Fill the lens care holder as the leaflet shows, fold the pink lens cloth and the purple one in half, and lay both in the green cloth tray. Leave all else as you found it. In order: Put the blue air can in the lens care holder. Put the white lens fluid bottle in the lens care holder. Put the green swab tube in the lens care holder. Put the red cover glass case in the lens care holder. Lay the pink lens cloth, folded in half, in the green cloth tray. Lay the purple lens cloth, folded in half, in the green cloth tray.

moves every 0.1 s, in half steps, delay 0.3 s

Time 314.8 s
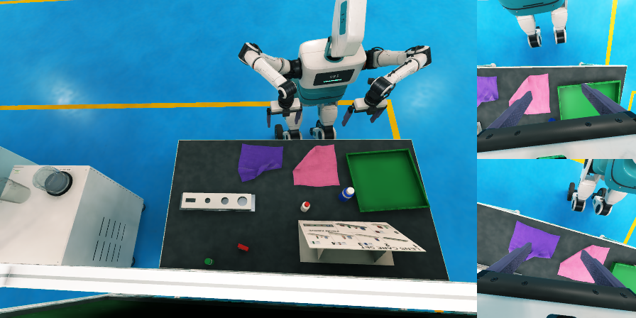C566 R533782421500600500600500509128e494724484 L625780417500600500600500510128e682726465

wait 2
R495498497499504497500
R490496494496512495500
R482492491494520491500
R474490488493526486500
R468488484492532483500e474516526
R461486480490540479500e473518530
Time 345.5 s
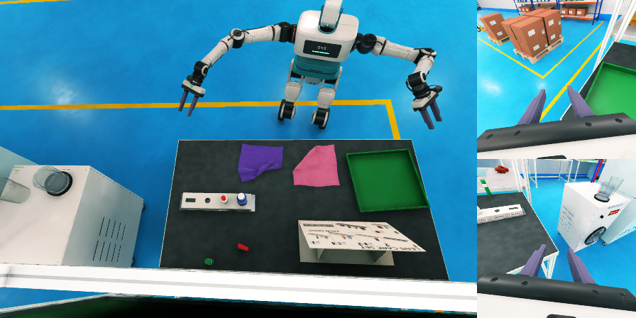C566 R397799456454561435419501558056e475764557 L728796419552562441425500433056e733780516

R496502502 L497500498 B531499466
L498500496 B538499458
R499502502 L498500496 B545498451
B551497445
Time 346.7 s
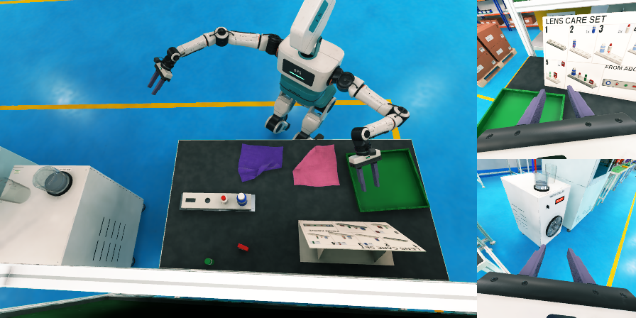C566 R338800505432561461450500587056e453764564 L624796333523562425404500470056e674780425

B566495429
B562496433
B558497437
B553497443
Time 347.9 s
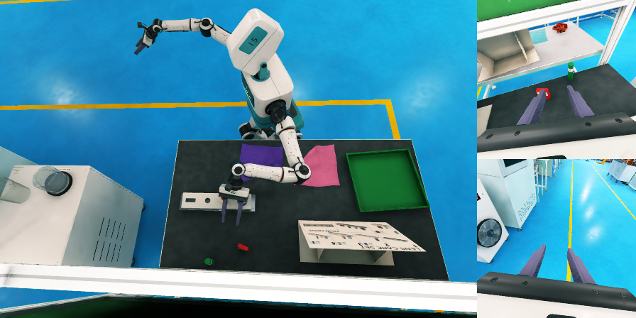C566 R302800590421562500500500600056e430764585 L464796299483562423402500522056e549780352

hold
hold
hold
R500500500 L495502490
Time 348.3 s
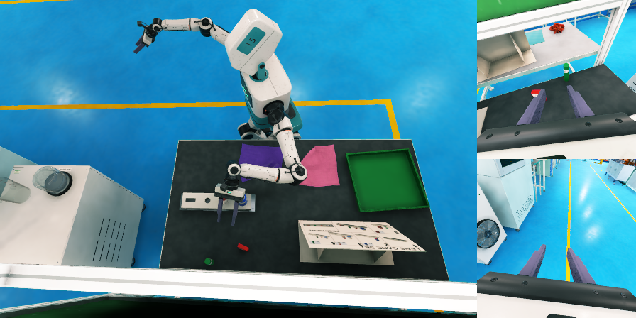C566 R301800591421561501501500600056e429764586 L462796299482562424403500523056e544780351

L486506477
L473512457
L463514436
L453520418
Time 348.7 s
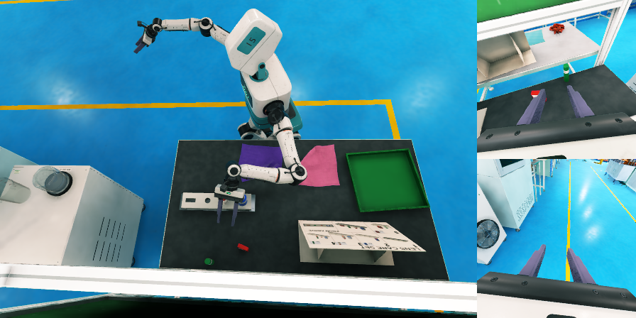C566 R301800592421561501501500600056e429764586 L460797297482562424403500523056e542781351

L444522405
L440524400
L442522401
L449518413
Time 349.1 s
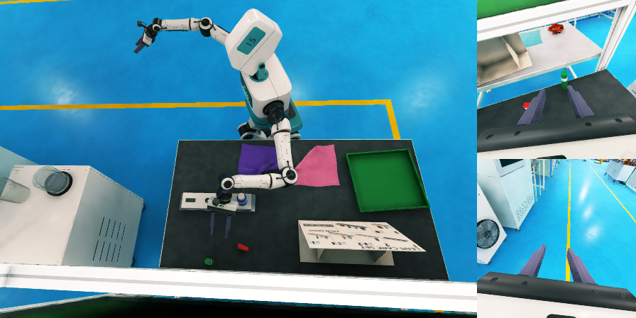C566 R301800592421561501501500600056e429764586 L452800283482563424403500523056e534786350

L456516427497502501500e428488513
L469510449e450482511
L482504469e470484507
L493500486e491492504
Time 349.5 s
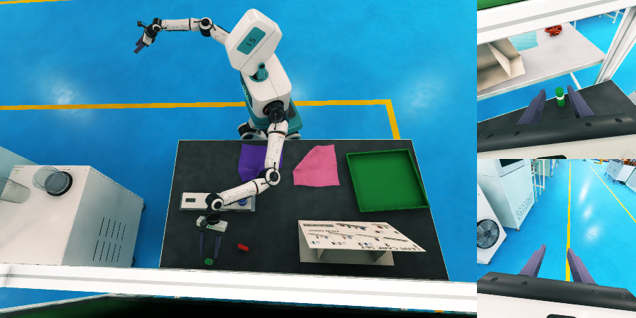C566 R301800592421562501501500600056e429764586 L440805263482563425403500523056e513789351

Le503494499
hold
hold
L498502499
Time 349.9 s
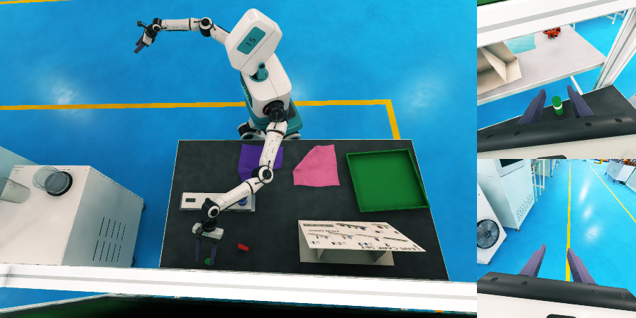C566 R301800592421561501501500600056e429764586 L436807257482563424403500524056e505786353

hold
hold
hold
hold
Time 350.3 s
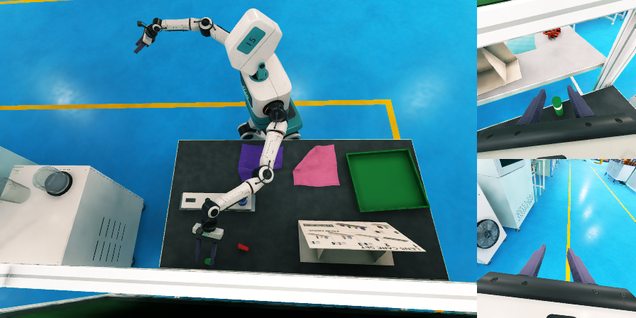C566 R301800592421562501501500600056e429764586 L436807257482562424403500524056e506785353

L502510497
L504522493
L504544493
L502560497
L501566498
L500558500500500500467
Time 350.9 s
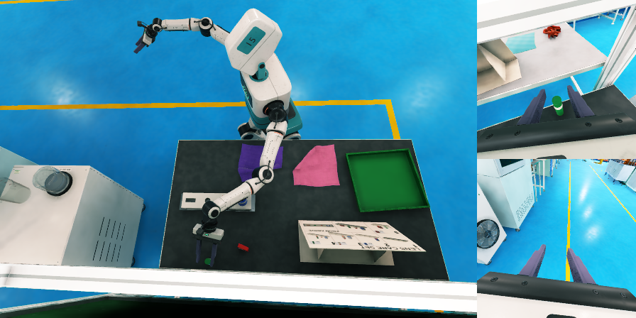C566 R301800592421562501501500600056e429764586 L437809256482562424403500524056e506786353

L500542500
L500528500
L500514500
hold
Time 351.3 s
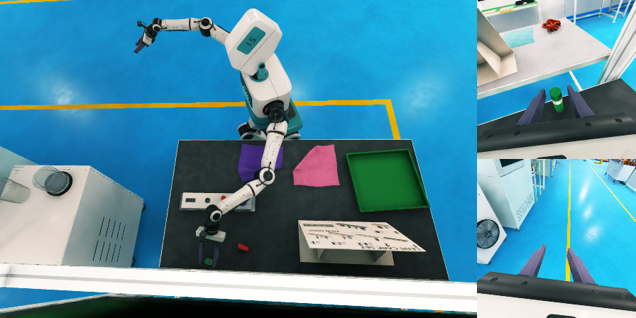C566 R301800592421562501501500600056e429764586 L437823256482562424403500523056e508792353

hold
hold
hold
L500486500
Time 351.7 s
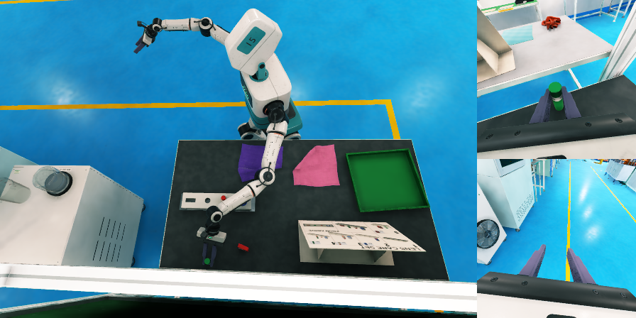C566 R301800592421561501501500600056e429764586 L437826256482562424403500523026e508792353

L500470504
L502452523
L504438543
L507430571e544480488
L509430594
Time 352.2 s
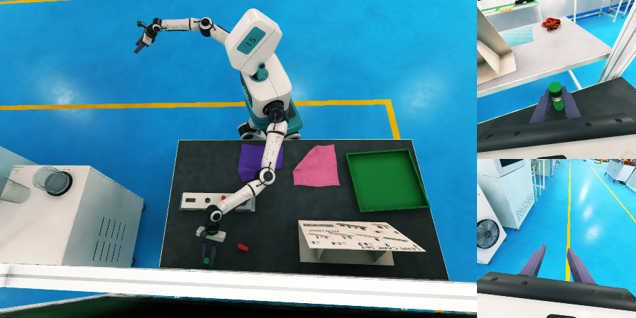C566 R301800592421562501501500600056e429764586 L437821257482562424403500524026e508791353

L510432606
L509432608
L511436609
L511440612
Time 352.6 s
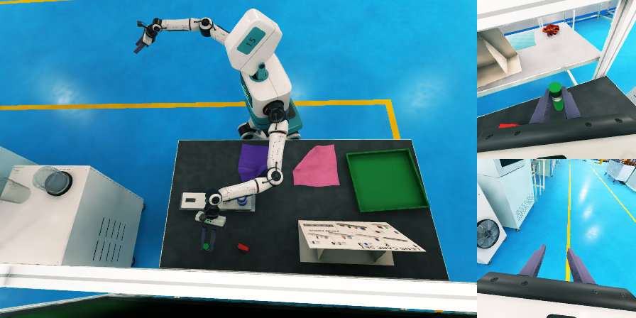C566 R301800592421561501501500600056e429764586 L439806274481562423403500524026e517788351

L511448616
L513458620
L514472618e491478499
Re500500500 L515480614e496458500
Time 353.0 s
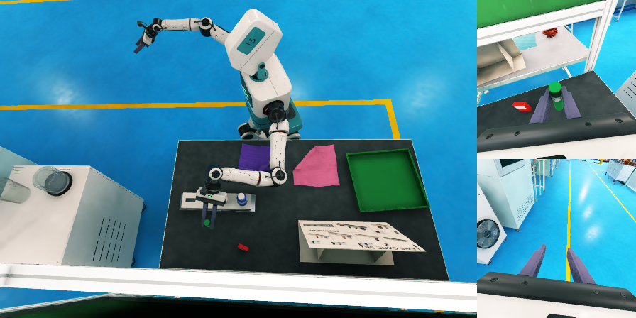C566 R301800592421561501501500600056e429764586 L441793298481562424403500524026e521785350

Re500500500 L515488600e503440499
L512498581e511430502
L512502570e511430505
L513504572e505426510
